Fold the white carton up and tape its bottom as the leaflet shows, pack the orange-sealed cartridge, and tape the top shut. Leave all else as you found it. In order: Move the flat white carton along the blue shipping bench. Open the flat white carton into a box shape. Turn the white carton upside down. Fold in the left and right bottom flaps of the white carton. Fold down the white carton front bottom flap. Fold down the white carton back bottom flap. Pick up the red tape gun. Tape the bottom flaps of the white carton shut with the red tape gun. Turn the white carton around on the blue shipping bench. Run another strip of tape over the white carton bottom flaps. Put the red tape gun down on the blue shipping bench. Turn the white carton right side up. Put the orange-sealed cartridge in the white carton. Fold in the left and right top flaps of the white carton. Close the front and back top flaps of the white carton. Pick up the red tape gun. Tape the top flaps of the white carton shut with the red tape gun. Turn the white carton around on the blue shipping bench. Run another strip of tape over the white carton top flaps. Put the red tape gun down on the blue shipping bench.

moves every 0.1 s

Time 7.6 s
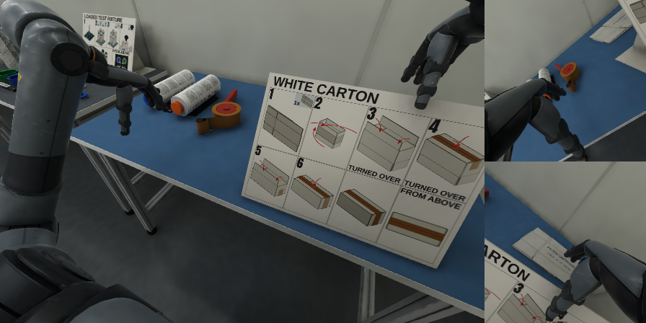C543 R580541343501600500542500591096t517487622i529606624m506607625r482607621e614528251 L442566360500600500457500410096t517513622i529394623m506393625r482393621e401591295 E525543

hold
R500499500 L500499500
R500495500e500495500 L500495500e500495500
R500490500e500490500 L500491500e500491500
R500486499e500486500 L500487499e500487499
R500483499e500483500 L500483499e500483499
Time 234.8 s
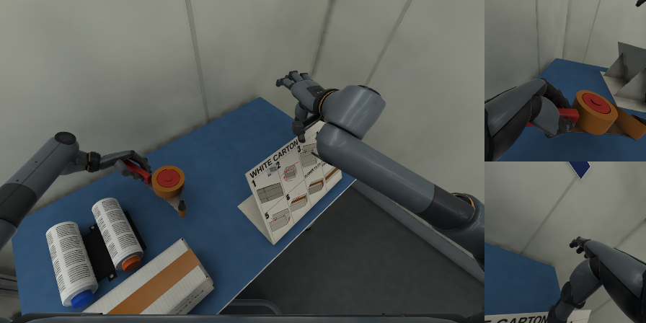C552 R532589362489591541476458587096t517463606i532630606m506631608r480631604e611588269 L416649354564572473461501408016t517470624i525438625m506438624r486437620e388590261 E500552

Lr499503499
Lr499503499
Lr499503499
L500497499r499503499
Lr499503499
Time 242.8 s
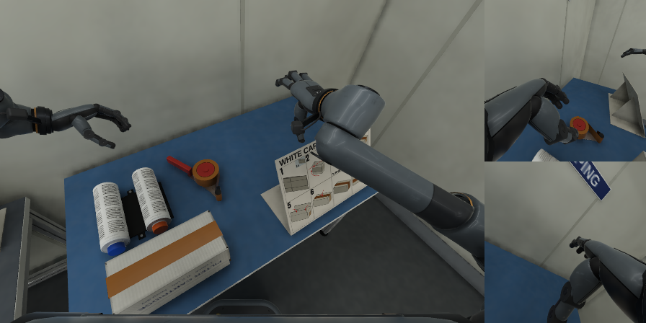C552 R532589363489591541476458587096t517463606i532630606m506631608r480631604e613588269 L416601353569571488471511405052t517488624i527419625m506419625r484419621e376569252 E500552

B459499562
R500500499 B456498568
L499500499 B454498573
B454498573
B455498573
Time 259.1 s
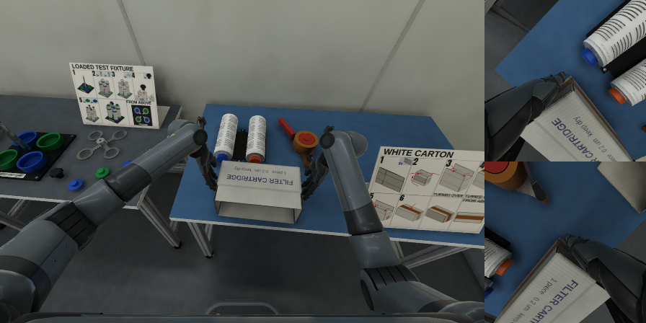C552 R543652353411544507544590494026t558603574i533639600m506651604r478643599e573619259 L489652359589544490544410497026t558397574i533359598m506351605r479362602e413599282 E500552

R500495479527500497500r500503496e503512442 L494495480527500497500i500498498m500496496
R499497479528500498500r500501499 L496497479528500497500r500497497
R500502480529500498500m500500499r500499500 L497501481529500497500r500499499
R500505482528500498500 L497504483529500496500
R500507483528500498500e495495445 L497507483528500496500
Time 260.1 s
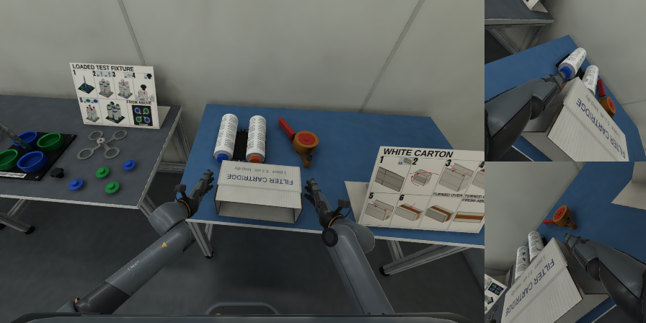C552 R544656337414521546550542576028t558603574i533643597m506653601r478644597e575617208 L485656343594521529535458416028t558397574i533357596m506347601r478356597e411616231 E500552

R504512495515501499500e533489502 L499512494516499498500
Re513496502 L500506498
R500501500
R499500500500500500500
hold
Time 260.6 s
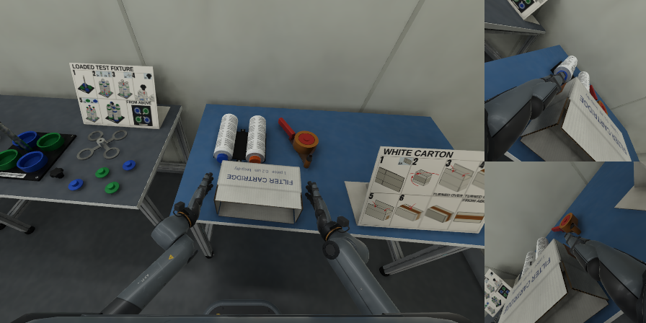C552 R545659335414516549552531580028t558603574i533643597m506653601r478644597e584614208 L485659342594515532535469411028t558397574i533357596m506347601r478356597e417619226 E500552

L501500500
hold
hold
R488507500508501499500 L510507499508501499500
R479512499514502499500 L521512497514501498500
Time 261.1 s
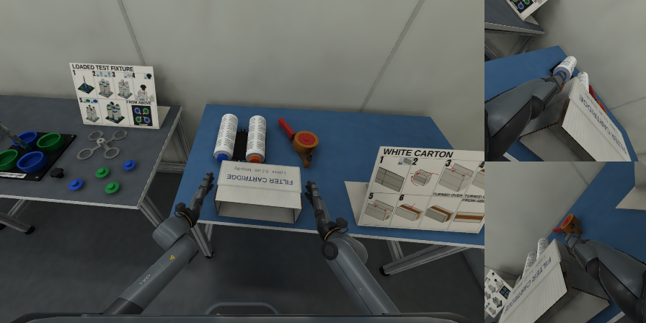C552 R543660335415513550552526581028t558603574i533643597m506653601r478644597e586614210 L487660342594513532534473410028t558397574i533357596m506347601r478356597e420620226 E500552

R482510499510501499500 L523509496510501499500
R486504500 L518503497
R485501501 L514500498
R484500501m500499502r500501500 L513500498t499500500m500500499
Rm500499502r500501500 L512500498
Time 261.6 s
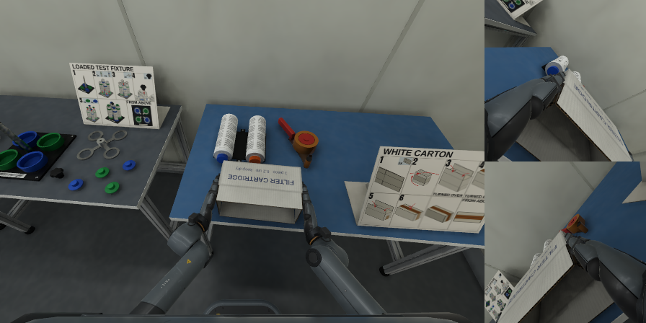C552 R536662336416509554555519582029t558604574i534644595m506654600r478645595e585615213 L494662341594509534535481408029t557396573i534356595m506345600r478355596e430622225 E500552

R488500501r500500501 Lt501500501i500502502m500502502
R488500501i500498502r500498502 Lt502501501i500502503r500502502
Rm500498503r500498503 Li500503503r500502503
R488499501499497499500 L512498499499503500500t500500501m500502503
R487490503495496500500i500498502m500498502r500498502 L512490500495503501500m500503503r500503503
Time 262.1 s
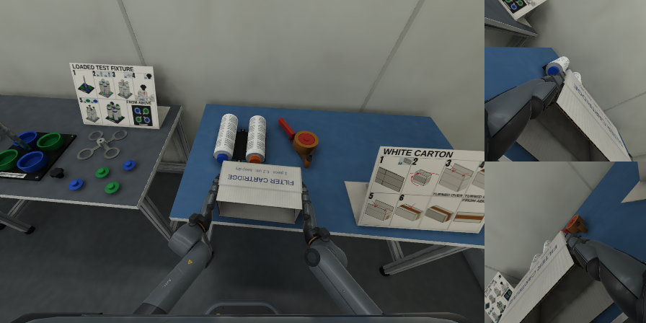C552 R536662336417509555555519581029t558604574i533644595m506654600r478646596e583616212 L494662341593508535536481409029t558396573i533356595m506346600r478354596e431623224 E500552

R487480504490495500500i500497503 L512481501490502502500i500503503m500503504
R487477503487495500500e441508485 L512476501488502502500t501501501
R488478503487496501500m500497503r500497503e456505496 L512476501488503501500i500503504m500503504
R488480506486496501500m500496504r500498502e474504505 L512478503487503502500r500503504
R489482508485495502500t501499501i500497504m500496504r500497503e488505511 L513481504486503502500t501501501i500503504m500503503
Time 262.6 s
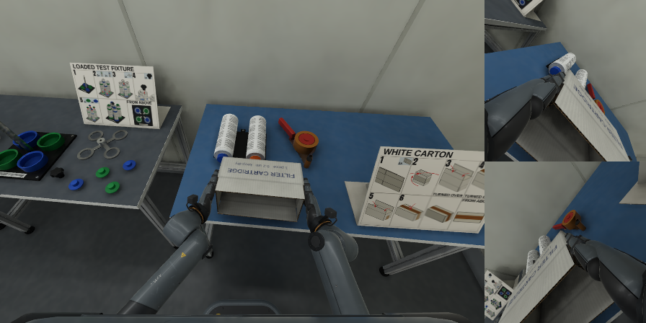C552 R536653337416518552554535576028t557604574i533644595m506654600r478645596e559618205 L494653342593516534538464415028t557396574i533357596m506346601r478355596e424621224 E500552

R490485509484496502500m500496504r500498501e499507516 L514484505484504501500
R489487509483496502500i500496504m500496505r500497502e509508520 L513486506483504501500
R488489510483495503500m500496505r500498501e517508525 L512488506483503501500
R489489511483495503500m500496505r500497501e523507529 L512489506483503501500m500503504
R490490511482496503500i499496505r500499500e527506533 L513490506483504501500t502501501
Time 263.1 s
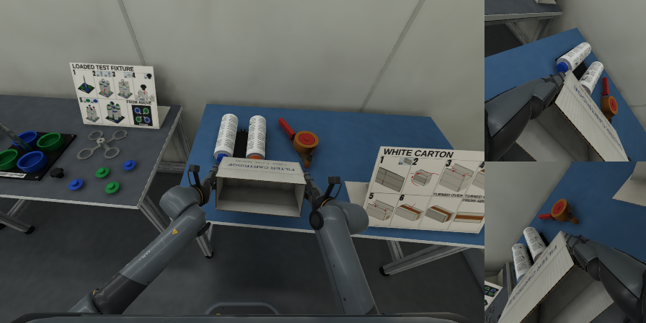C552 R536646341415531542552561560028t557603574i533643596m506653601r478645597e563622215 L494646346591530527541438433028t557397574i533357596m506347601r478355596e416619237 E500552

R490492511482496503500i500497504r500499499e528504536 L513491507483504500500r501504504
R490494511483496503500t502499501r500498500e521504538 L513493508483504500500i500503503m500503503
R490495511483496503500r500500498e512503540 L512494508483504500500t503501501r501504505e499492539
R489496511482496504500r500502497 L512495509483503499500t502501500
R489498512482495504500t503499500r500503497 L512496509482503499500t503501500m500503503
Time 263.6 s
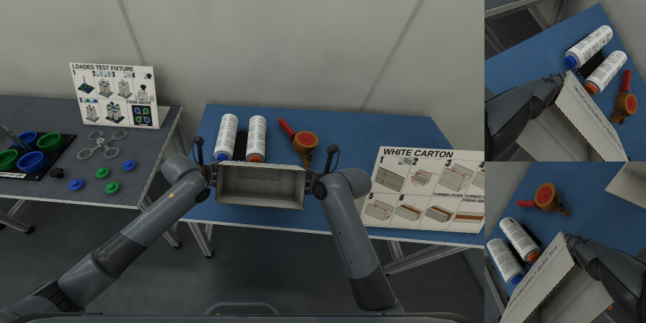C552 R537643347414541531550579536028t558603574i533643596m506653601r478645594e572623233 L495644351590540516543421456029t559397574i533357596m506347601r478355596e414615255 E500552

R490500512482495503500t502499500i500496504r500501501 L512498509482504499500t501500500r501505505
R491501512483496503500t502499500 L513499509483504499500m500504504
R491502512482496504500r500498503 L513500509483503498500t502501500
R490503511482496504500i499496505r500498503 L512502509483502498500i499503504
R490504511483497504500 L512503509482502498500t500501501m500504505
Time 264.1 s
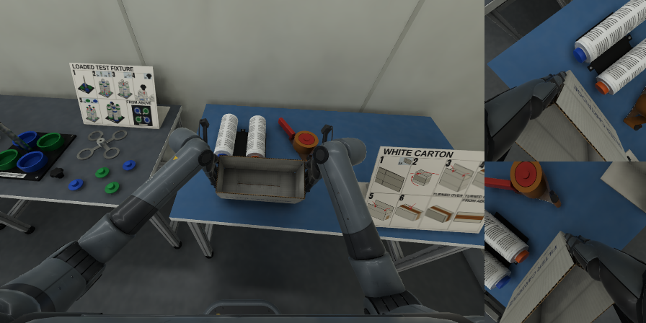C552 R537645353413546515548587508028t558603574i533643596m506653601r478645595e573621254 L496645356589545502545412484029t559397574i533357596m506347601r478355596e419611271 E500552

R490506511483497505500 L512504509482502498500t499500501
R490507511483497505500 L512505508483502498500r501505506
R490508510484497505500r500498502 L512506507485502497500i500503503
R490510508488497504500 L512509505488501497500
R489511505492497504500r500498503 L511510502491501497500r501506506
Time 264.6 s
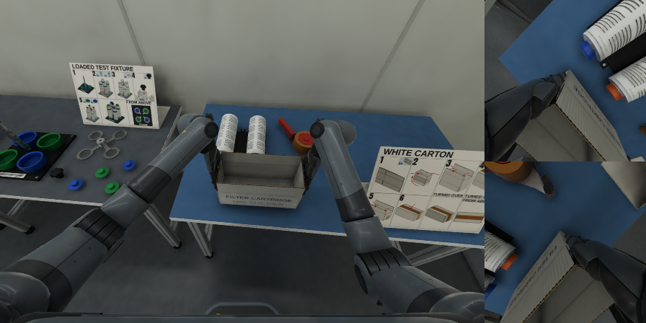C552 R537650358412547500546587483028t558603574i533643596m506653601r478645596e571615270 L496650361588546489547413511029t559397574i533357596m506347601r478355596e428605285 E500552

R489513502494497504500m500495506 L511511499495501496500i499503503
R490513501 L509511498497500496500t501500500
R498507500499498504500 L502507499m500505505
R506502498m500496504r500498503 L494503499
R513500497501500504500m500495504r500499501 L486500499501500497500t498499500i500503503r501505506
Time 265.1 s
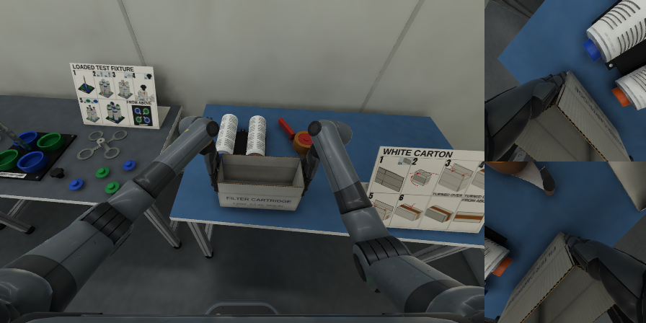C552 R539654359411545495545587479026t559602574i533641599m506651604r478644598e571613275 L494654362588545486547413516026t560397574i533359598m506350604r478359600e430604287 E500552

R517495496504500502500t499500500i500497502m500497503r500501499 L482494498504500497500i500499500r500502503
R517482492511500501500t499501500i500502497m500503497r500500499 L482481494511500498500i500498498m500497497r500497497e472506479
R513470487517500500500i500504496m500505495r500500499 L485470489518500498500t501500500i500498497m500496496r500495495
R510464483522500499500r500501498 L487465484522500498500m500496496
R509464483524499499500i500502498 L488464484523500498500t499500500i500501500r500498497
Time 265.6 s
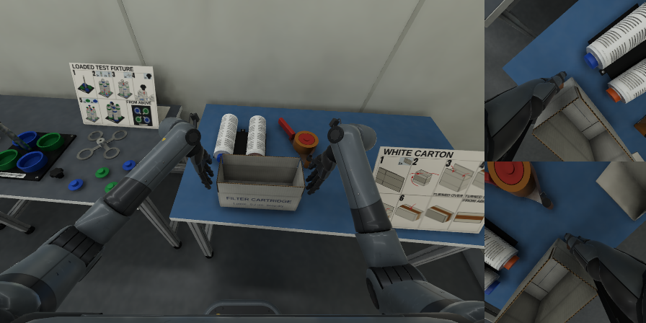C552 R546645355411544504544590497027t559603574i533642597m506652603r478642599e576618260 L487645358590544494544410498027t560397574i533360600m506348603r478357599e416608274 E500552

R509466483524499499500 L489465485524500498500t498499500i500501500
R509469486522500499500 L490469487523500498500i500497496
R505481491513500500500 L494481492514500499500
L498493497
L500500501500500499500t501500500
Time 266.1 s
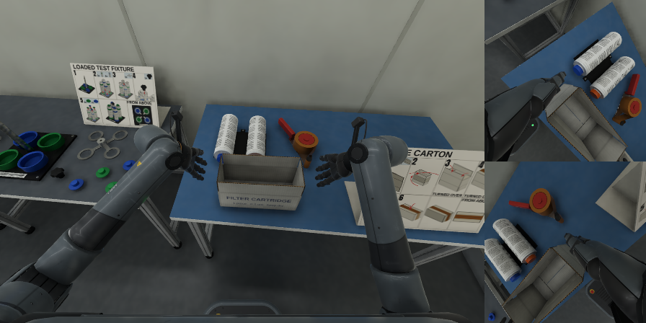C552 R550630349411542519546584528028t559603574i533643596m506653602r478644597e577621246 L482630353590542510542416466026t558397574i533361601m506347602r478356597e407610261 E500552

R500501502500500500500
hold
hold
R500500499 L500499499t498499500
hold
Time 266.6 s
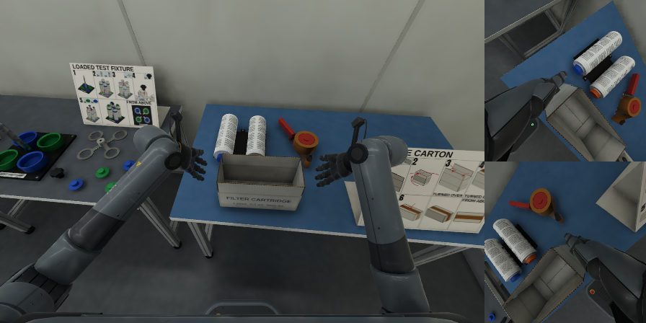C552 R550630348411542519546584528028t559603574i533643596m506653602r478644597e577621246 L482630352591541510542415467027t560398574i533360601m506347602r478356597e407610260 E500552

Lt502501501i500498497
Lt516515509i499506506m500506506r500502502
Lt521543527i498519516m500518515r501510510
Lt504571542i497526519m500533519r502523518
Lt464589542i497525515m500535516r503530520
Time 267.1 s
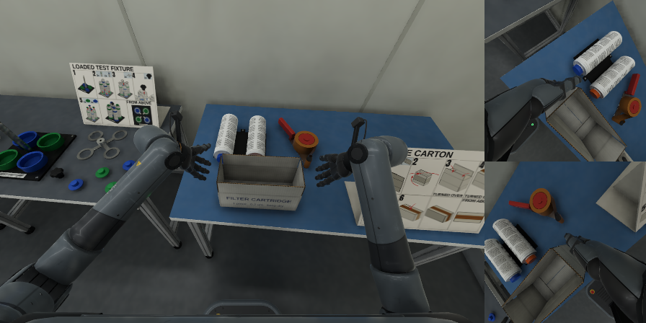C552 R550630348411542519546584528028t559603574i533643596m506653602r478644597e577621246 L482630352591541510542415467046t579433598i531377615m506365616r479366606e407610260 E500552

Lt443577525i498517508m500525509r502522513
Lt449550507m500515503r502515507
Lt475525497i500503501m500507501r501508503
Lt488510497
R500496500 L500498500
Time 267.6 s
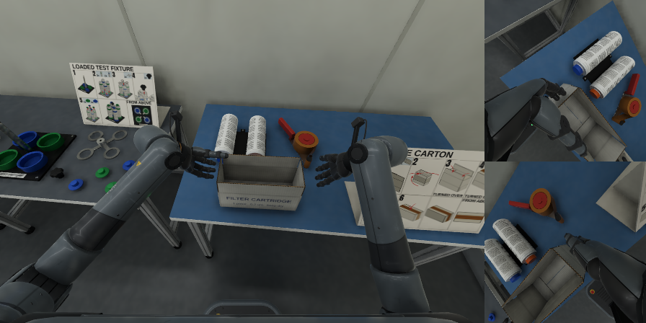C552 R550630348411542519546584528028t559603574i533643596m506653602r478644597e577621246 L482630352591541510542415467096t521512622i529394623m506393624r482392621e407610260 E500552

R500478500e506497508 L500485500
R499459500e510495516 L500472500
R497453500501498498500e518490519 L499470502502503501500
R494457500503496497500e527485517 L498475504504506502500
R490466499506493494500e529484513 L497483506507512503500
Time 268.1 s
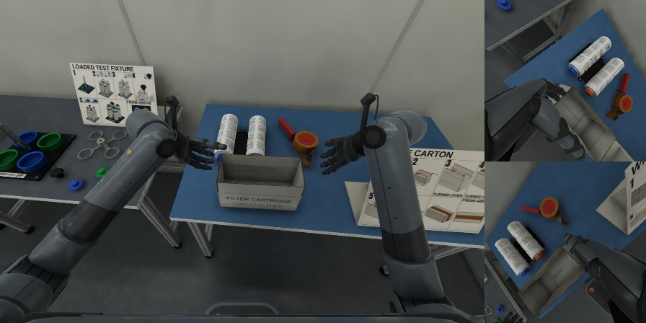C552 R549612348412544518547582531028t559603574i533643596m506653602r478644597e585617253 L481619353590542507541417462096t517513622i529394623m506393624r482393621e406607264 E500552

R486477498508491491500e520488510 L496492509510517503500
R483484498510489489500 L494497512513521504500
R481488499511487487500 L493501512515524505500
R482491499512486486500 L493503512515525506500
R484492498512486487500 L494503512515524505500
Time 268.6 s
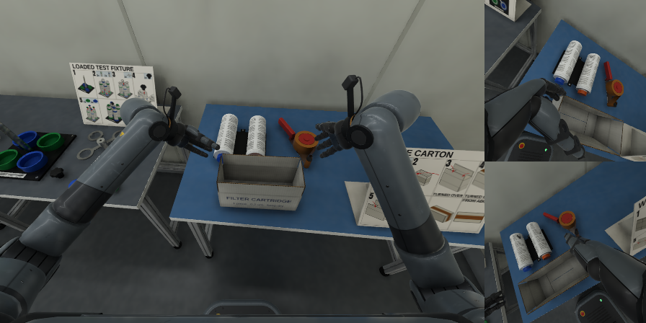C552 R540603347421560510554562556028t559603574i533643596m506653602r478644597e593611258 L478618358584551482526434430096t517513622i529394623m506393624r482393621e403601270 E500552

R486493498512487487500 L495503512516524505500
R487493499512487487500 L495503512516525506500
R488494500512487487500 L494503512516525506500
R489494501512487487500 L494502512516524505500
R490494502512487487500e504494507 L495502511515524506500
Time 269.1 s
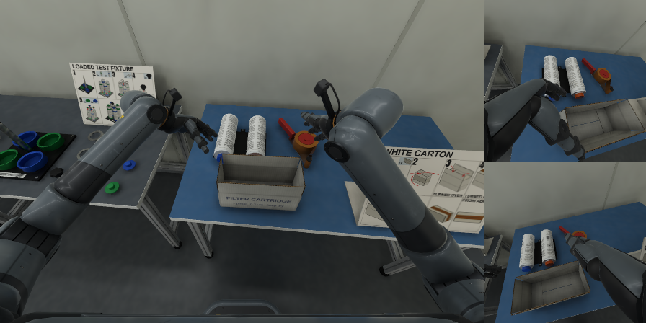C552 R534600346435575508550536579028t559603574i533643596m506653602r478644597e598607262 L475620364568565466496457410096t517513622i529394623m506393624r482393621e403596277 E500552

R492495503511487486500e503494507 L495503510515525506500
R494495504511487486500e507491506 L495503510516525506500
R495495505512487487500e510489505 L495502511516525506500
R495495506512487487500 L496502510516525505500
R497494507512487487500 L496503509516525505500
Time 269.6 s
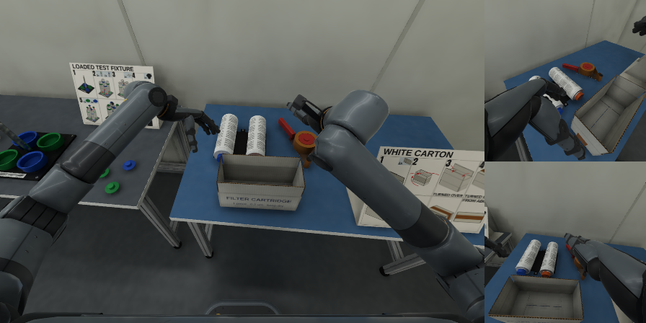C552 R530598349456589514531501595028t559603574i533643596m506653602r478644597e602602265 L471622370539584462452484414096t517513622i529394623m506393624r482393621e405591285 E500552

R498494508512487487500 L495503509516524506500
R499493509512487487500 L495503509515524506500
R500493510511487487500 L495503509515525506500
R500493512511487487500 L495503509516525506500
R501491514512487487500 L495503509516524505500
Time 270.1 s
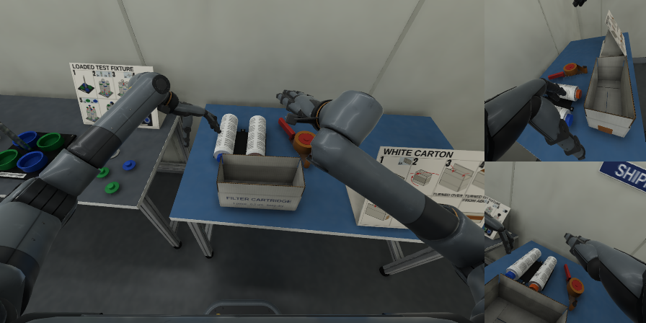C552 R530594355476594526504474597028t559603574i533643596m506653602r478644597e607595268 L467624376514596477418499443096t517513622i529394623m506393624r482393621e409587291 E500552

R502491514512487487500 L494504508515524505500
R502490516512487487500 L494504508515525506500
R502489516511488488500 L495503507515523506500
R502493510507493493500 L497501505509514503500
R501498503502498498500
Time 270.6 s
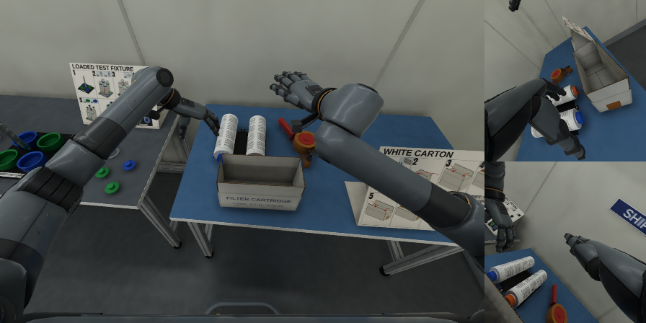C552 R532589363489591540476458588028t559603574i533643596m506653602r478644597e610589270 L464626380501600499402501480096t517513622i529394623m506393624r482393621e412584295 E500552

hold
hold
hold
hold
hold
B503500496
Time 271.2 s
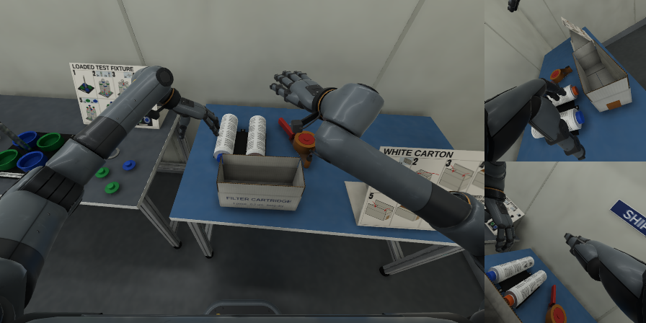C552 R532589363489591540476458588028t559603574i533643596m506653602r478644597e610588270 L464626381501600499402501480096t517513622i529394623m506393624r482393621e412584295 E500552

B513500484
B526499466
R502503504 L502503504500501501500 B538498449
L504504506 B546497438
R505503505 B550497436
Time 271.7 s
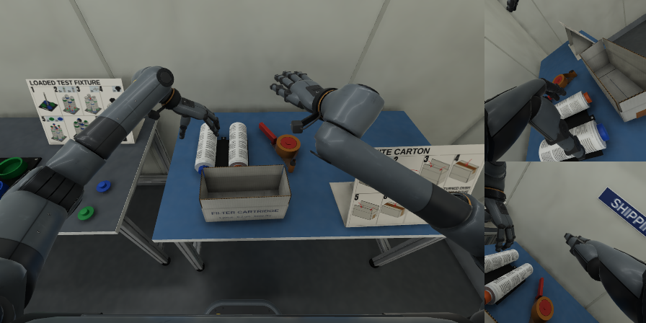C552 R532589363490591541476458588028t559603574i533643596m506653602r478644597e611589270 L465626381500600500402501480096t517513622i529394623m506393624r482393621e413584295 E500552

L503500501 B548497440
B541498449
L499498496 B529498463
R498497495 B515499481
R497497495 L497497495
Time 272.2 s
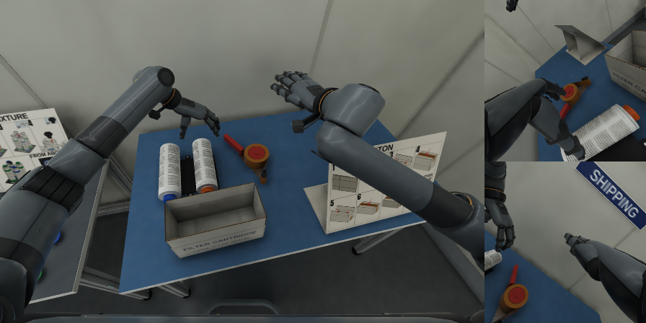C552 R532590363489591540476459588028t559603574i533643596m506653602r478644597e610588268 L465627380500600499402500481096t517513622i529394623m506393624r482393621e412584294 E500552

L497497496501499499500
hold
R499500500 L499500500500500500500
hold
hold
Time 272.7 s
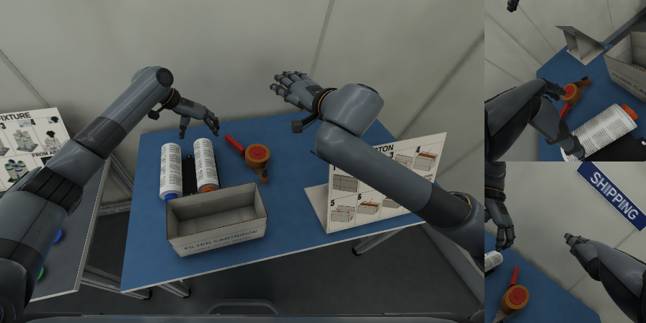C552 R532589363489591540476458588028t559603574i533643596m506653602r478644597e611589270 L464626380500600500402500480096t517513622i529394623m506393624r482393621e412584295 E500552

hold
hold
R499499499
hold
hold
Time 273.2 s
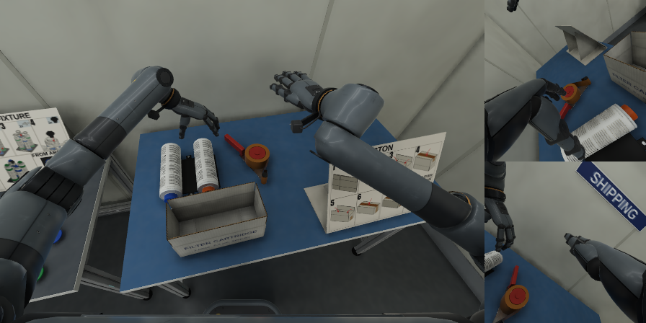C552 R532589363489591540476458588028t559603574i533643596m506653602r478644597e611589270 L464626381500600500402500480096t517513622i529394623m506393624r482393621e412584295 E500552

hold
hold
hold
hold
hold
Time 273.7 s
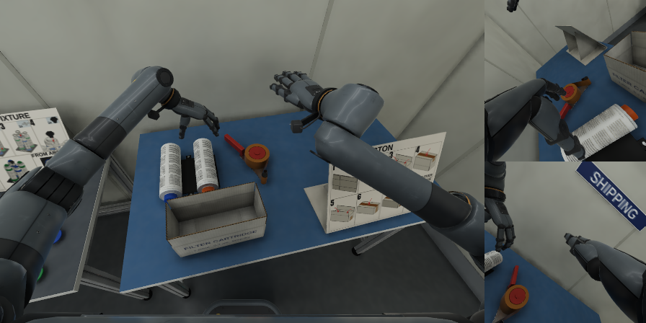C552 R532589363489591540476458588028t559603574i533643596m506653602r478644597e611589270 L464626381500600500402500480096t517513622i529394623m506393624r482393621e412584295 E500552

hold
hold
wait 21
L499522499
L498544498
L498552498
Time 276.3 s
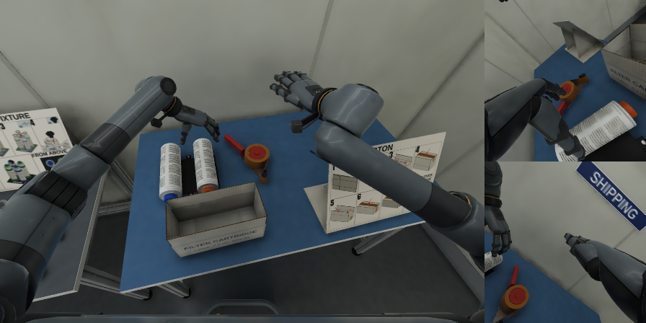C552 R532589363489591540476458588028t559603574i533643596m506653602r478644597e610589270 L464636380500600500402500480096t517513622i529394623m506393624r482393621e413587294 E500552

L497550499
L498547498500499500500
L499540499
L499533499
L500528499
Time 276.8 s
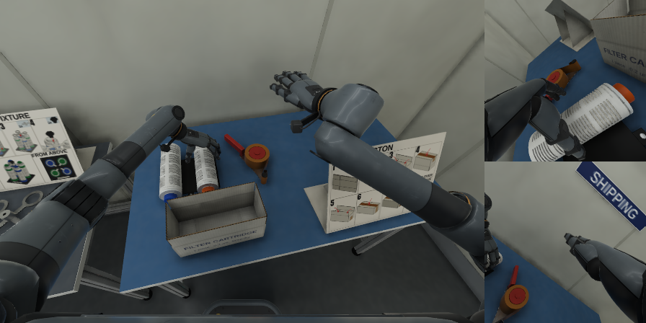C552 R532589363489591540476458588028t559603574i533643596m506653602r478644597e610589270 L463659380501600499402501479096t517513622i529394623m506393624r482393621e421593294 E500552

L500525499
L500521500
L500513500
hold
hold
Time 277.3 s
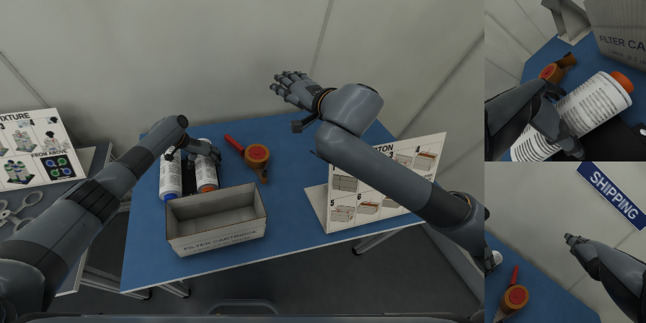C552 R532589363489591540476458588028t559603574i533643596m506653602r478644597e610589270 L463669380501600500402501479096t517513622i529394623m506393624r482393621e425594295 E500552

hold
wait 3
L499499500
hold
hold
hold
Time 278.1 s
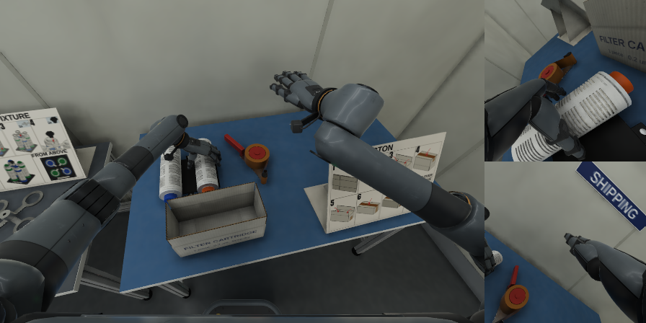C552 R532589363489591540476458588028t559603574i533643596m506653602r478644597e611589270 L463668380501600500402501479096t517513622i529394623m506393624r482393621e425594295 E500552

Lt500489502i499509501m500505500r500505500
Lt500484502i499515501m500510500r501510500
Lt500483501i499515501m500512500r501512500
Lt500488500i499511500m500512500r501512500
Lt500501500i500499500m500512500r501512500
